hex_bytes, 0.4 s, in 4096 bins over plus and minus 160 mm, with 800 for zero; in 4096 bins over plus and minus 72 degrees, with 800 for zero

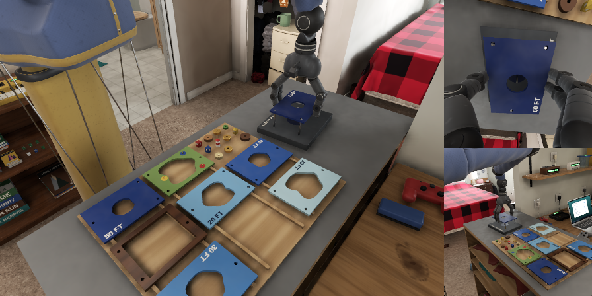R 226 485 816, 0 100 2, -80 -1 60, 113, tips 0 -69 177, 15 67 178, -15 67 178. Camera 1438, -2 63 78, 100 4 0

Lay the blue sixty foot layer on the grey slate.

8087F49A1800800800599800800800800800800800800800
